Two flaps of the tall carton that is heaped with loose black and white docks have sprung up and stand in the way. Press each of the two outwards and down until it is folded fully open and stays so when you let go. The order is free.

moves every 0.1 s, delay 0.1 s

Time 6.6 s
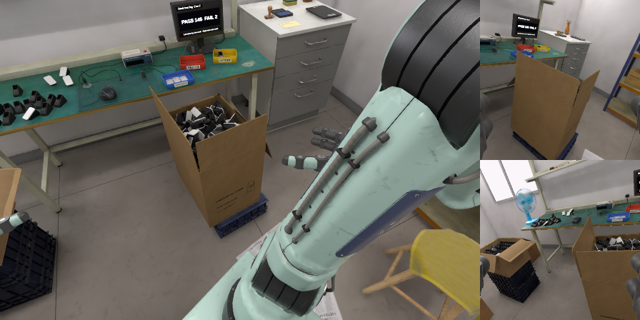C549 R541604351417522551556533576152t500408677i515590678m485590678e544522292 L369618316545522586587471461152t500592677i515409678m485409678e386540215

hold
Rt500509504i500495502m500495502
Rt500539512i500476509m500476509
Rt500580510i500449513m500449513
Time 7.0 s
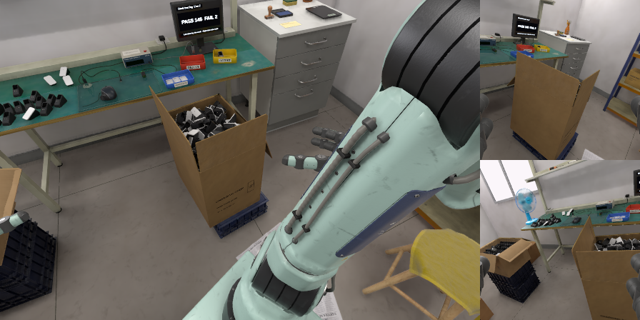C549 R541604351417522551556533576152t500413679i515588679m485588679e544522292 L369618316545522586588471461152t500592677i515409678m485409678e386540215

Rt500609491i500435509m500435509
Rt500605469i500442503m500442503
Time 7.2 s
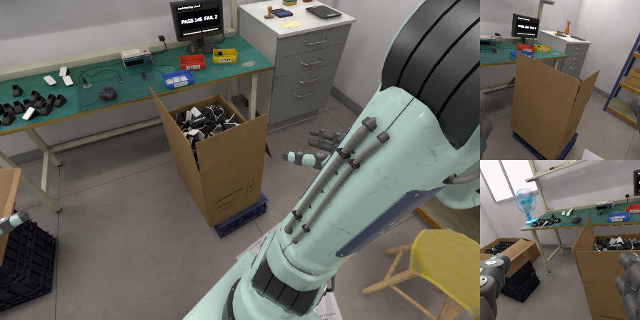C549 R541604351417522551556533576075t500461690i515560689m485560689e544522292 L369618316545522586588471461152t500592677i515409678m485409678e386540215

Rt500568469i500463498m500463498
hold
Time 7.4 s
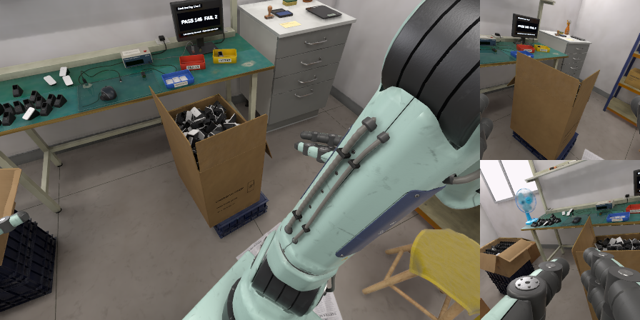C549 R541604351417522551556533576000t500522676i515528691m485528691e544522292 L369618316545522586588471462152t500592677i515409678m485409678e386540215

Rt500523484i500484498m500484498
Rt500523483
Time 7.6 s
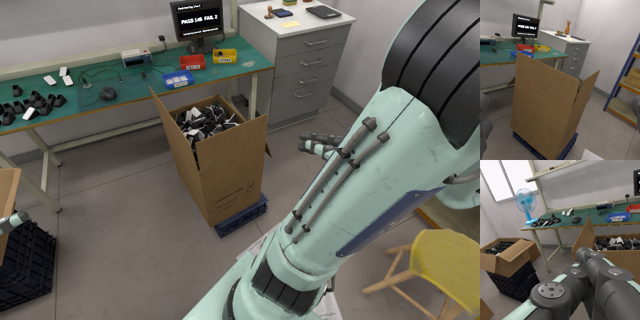C549 R541604351417522551556533576000t500524675i515529691m485529691e544522292 L369618316545522586588471462152t500592677i515409678m485409678e386540215

R496502506500500499500t500520485i500484498m500484498
R490506515499500498500t500523482i500486499m500486499
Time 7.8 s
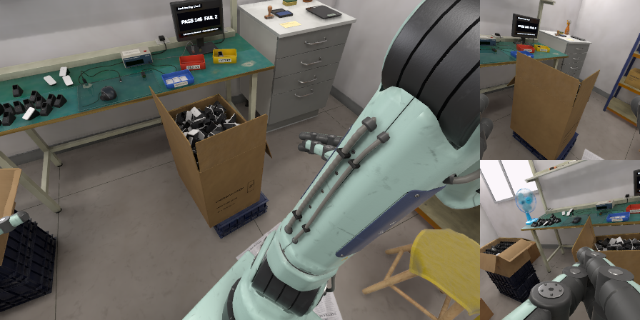C549 R541604351417523551556533576000t500524675i515530692m485530692e544522292 L369618316545522586588471462152t500592677i515409678m485409678e386540215

R483510527498501496500t500522483i500487498
R477515537497501494500t500523481i500488499m500488499
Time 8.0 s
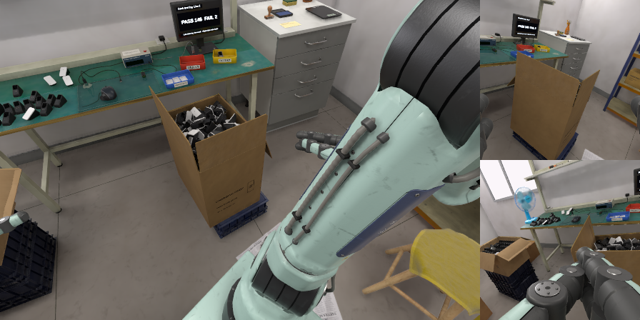C549 R538605355417525551556532576000t500523675i515530692m485530692e543521293 L369618315545522586588471462152t500592677i515409678m485409678e386540215

R472517542497501493500t500524480i500489499m500490499
R471518545497502493500t500524480i500488499m500491499
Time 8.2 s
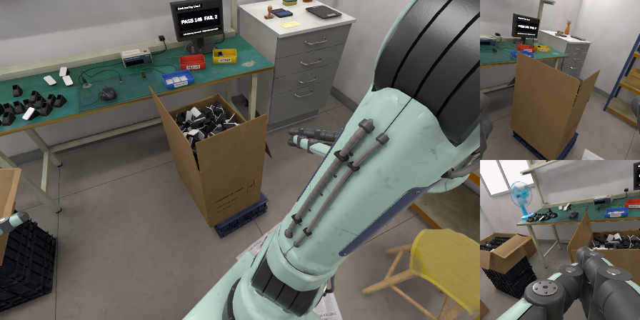C549 R533609364419529550558532575000t500523675i515530692m485530692e543521294 L369618315545522586588471462152t500592677i515409678m485409678e386540215

R472519545497503493500t500525479i500491499m500490499
R473519545497502493500t500524479i500491499m500489499
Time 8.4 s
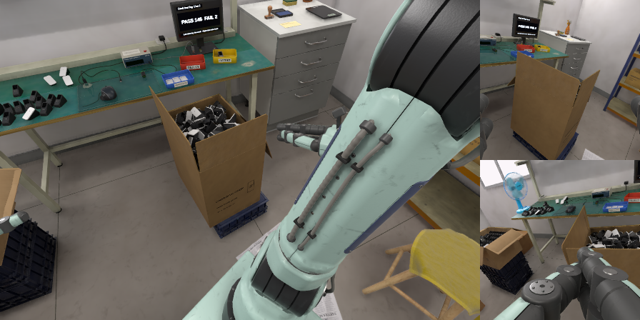C549 R527613373421534550560530574000t500522675i515530692m485530692e543522297 L369618315545522586588471462152t500592677i515409678m485409678e386540215

R473519545497502493500t500526477
R473519545497503493500t500525477i500490499m500490499
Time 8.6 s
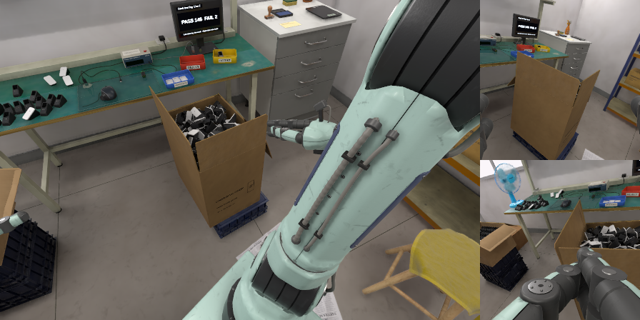C549 R521617383422539549562529573000t500522675i515529692m485529692e544522301 L369618315545522586588471462152t500592677i515409678m485409678e386540215

R472520545497503492500i500491499m500491499
R472520545497502492500t500526476
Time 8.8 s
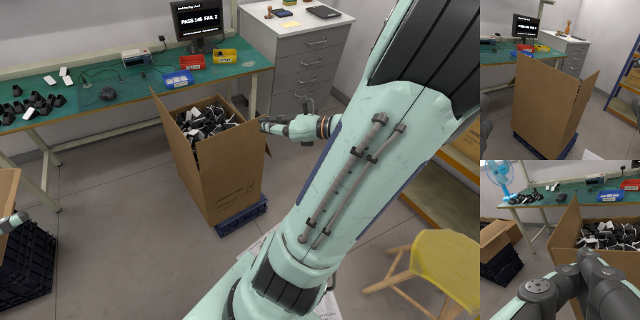C549 R515622392425544549564528572000t500521675i515529692m485529692e546524306 L369618315545522586588471462152t500592677i515409678m485409678e386540215

R473521545498502493500t500522480i500492499m500492499
R473521544498502493500m500493499
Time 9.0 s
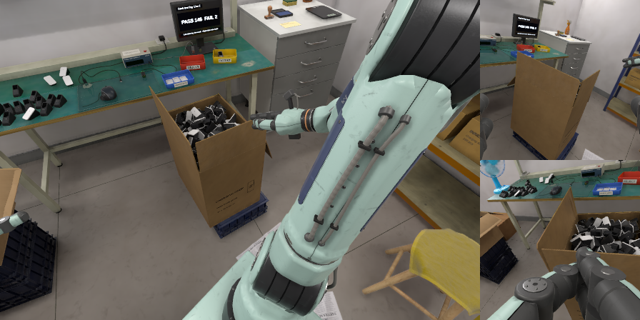C549 R509626402428549549566526571000t500521675i515528692m485528692e548526313 L369618315545522586588471462152t500592677i515409678m485409678e386540215

R473522544497502493500t500522479i500494499
R473523544497502492500
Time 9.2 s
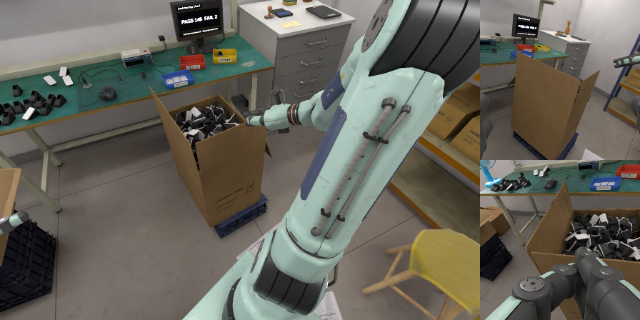C549 R503631411431554548567524570000t500519675i515527691m485527691e549529320 L369618315545522586588471462152t500592677i515409678m485409678e386540215

R473524543497502492500t500525476
R473524542498502493500
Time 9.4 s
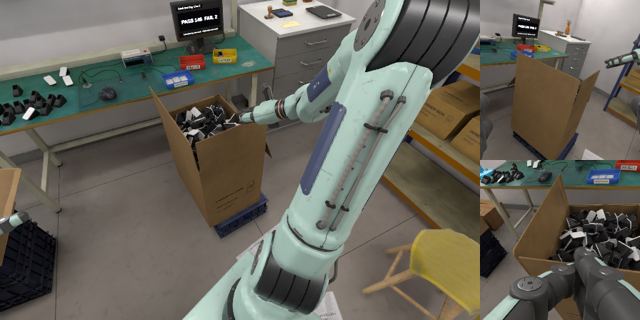C549 R498637420434559547569523569000t500518675i515526691m485526691e550532329 L369618315545522586588471462152t500592677i515409678m485409678e386540214

R472526542498502493500e501523541
R472528541497502493500t500525478
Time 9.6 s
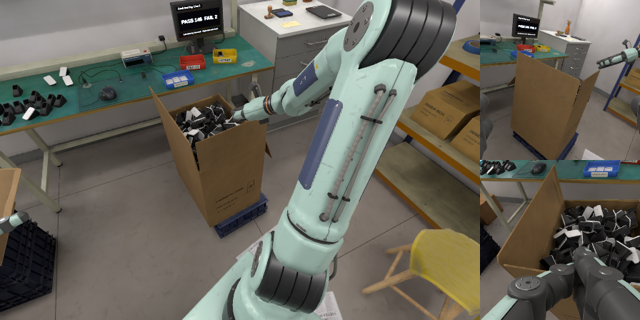C549 R492642429437563546571521568000t500518674i515526691m485526691e550537338 L369618315545522586588471462152t500592677i515409678m485409678e386540215

R473530540497502493500t500525477
R472531538498502493500t500525478
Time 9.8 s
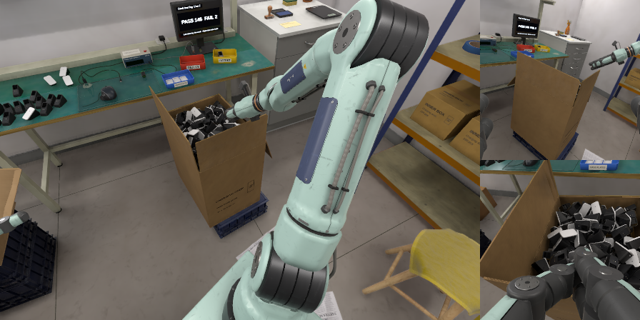C549 R486648437441567545572519566000t500518674i515526691m485526691e548543347 L369618315545522586588471462152t500592677i515409678m485409678e386540214

R475531534499501495500t500525477
R478529527t500525478
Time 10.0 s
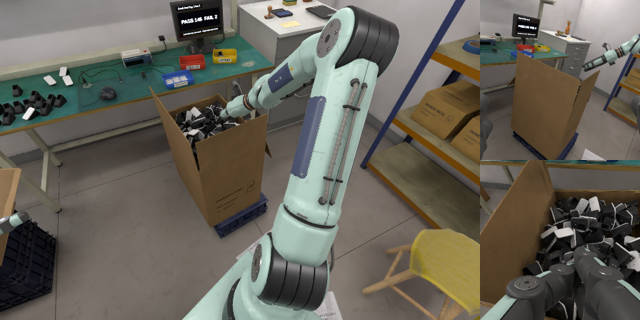C549 R480655445444570544574517566000t500518674i515525691m485525691e543549355 L369618315545522586588471462152t500592677i515409678m485409678e386540214

R484524519
R488517512
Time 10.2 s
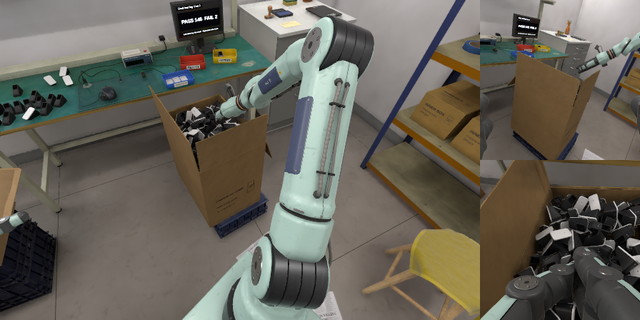C549 R476661450445571544574517566000t500518674i515525691m485525691e541554360 L369618315545522586588471462152t500592677i515409678m485409678e386540214

R493510507
hold
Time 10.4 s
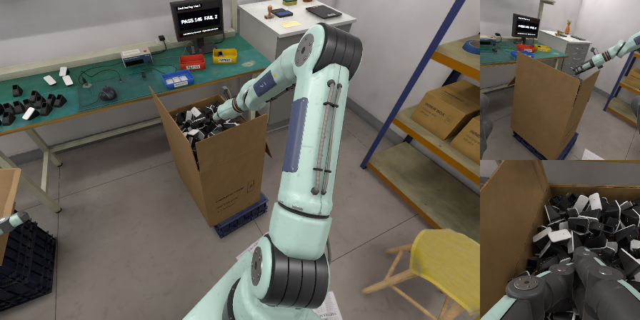C549 R474664452445571544574516566000t500518674i515525691m485525691e541556362 L369618315545522586588471462152t500592677i515409678m485409678e386540214

Rt500526478
Rt500525478
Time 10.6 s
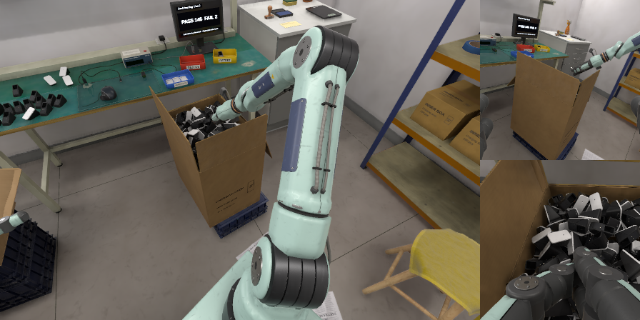C549 R474665452445571545574516565000t500518674i515525691m485525691e541556362 L369618315545522586588471462152t500592677i515409678m485409678e386540215

Rt500526478
R503500496t500525478
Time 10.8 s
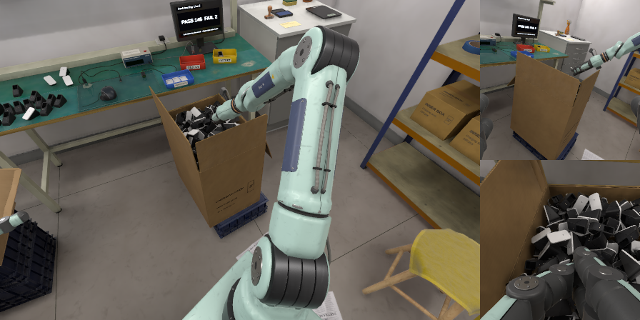C549 R474665452445571545574516565000t500518674i515525691m485525691e541556362 L369618315545522586588471462152t500592677i515409678m485409678e386540215

R507500489t500526478
R511499483t500525478
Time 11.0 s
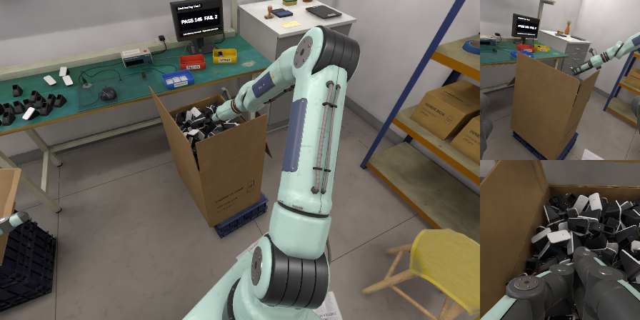C549 R474665451445571545574516566000t500518674i515525691m485525691e543555361 L369618315545522586588471462152t500592677i515409678m485409678e386540214

R513499480t500526478
R515498476t500525478
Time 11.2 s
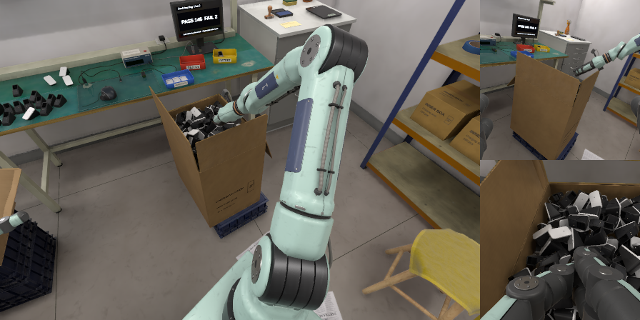C549 R477665447445571545574516565000t500518674i515525691m485525691e547554359 L369618315545522586587471461152t500592677i515409678m485409678e386540215

R517495473t500526478
R519494470501501501500t500525479
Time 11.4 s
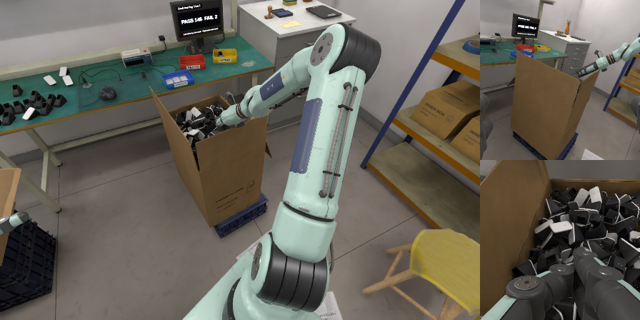C549 R480664442445571545574516565000t500518674i515525691m485525691e551552355 L369618315545522586587471461152t500592677i515409678m485409678e386540214

R519496468t500526478e518488479
R522499466t500525479m500494499e510484478
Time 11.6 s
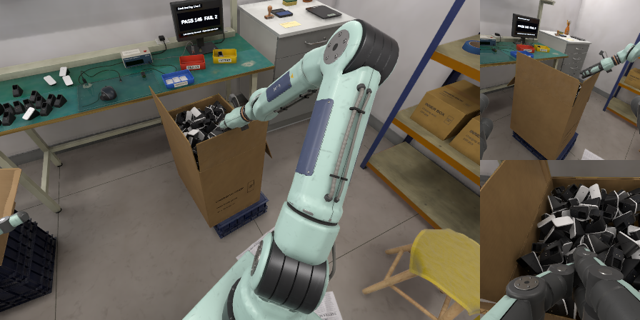C549 R484663436445570546575516565000t500518674i515525691m485525691e556549351 L369618315545522586587471461152t500592677i515409678m485409678e386540215

R522502465501500501500t500526478m500493499e505485479
R522508464m500495500
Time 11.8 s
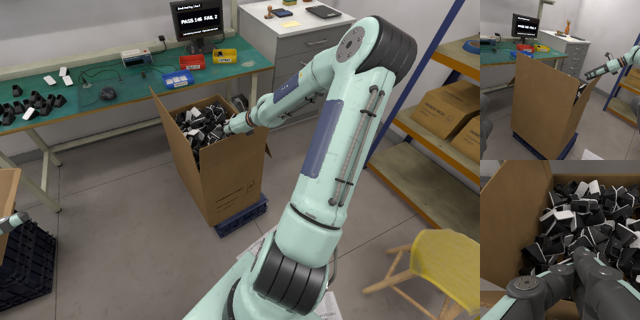C549 R489663429445570546575516565000t500517674i515525691m485525691e557546346 L369618316545522586587471461152t500592677i515409678m485409678e386540215

R522513464501500502500m500496500
R521516465t500525479
